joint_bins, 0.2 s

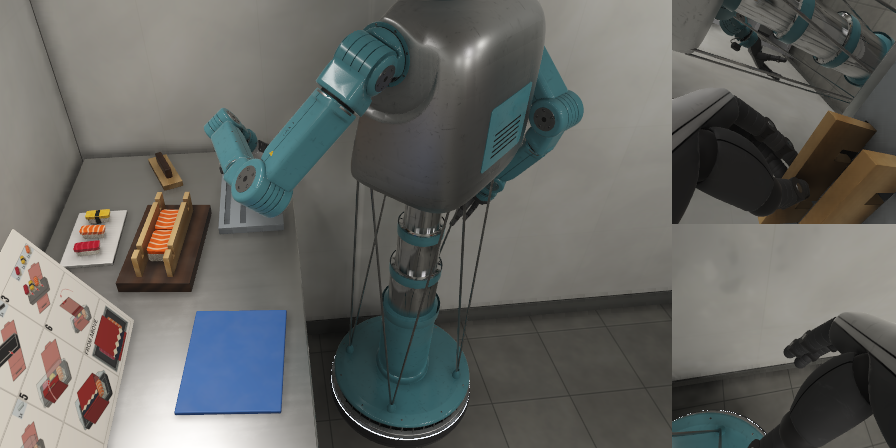R joints -53 -9 9 88 -30 -12 106, 11 -247 731, 29 42 -86, 17 -91 -38, 96, tips 15 -12 123, 21 106 124, 4 106 125. L joints 18 43 -30 101 86 -84 -112, 339 205 965, 25 -24 -94, 68 73 0, 10, tips 15 -34 125, 21 -59 125, 4 -59 126. Torso joints 477. Base. Camera -550 1013 1794, 49 -59 -64, -76 -65 1

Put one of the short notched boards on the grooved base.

128 128 128 128 128 128 128 255 128 128 128 128 128 128 128 128 128 128 128 128 128 128 128 128 0 129 118 124 128 134 125 128 131 127 128 128 128 128
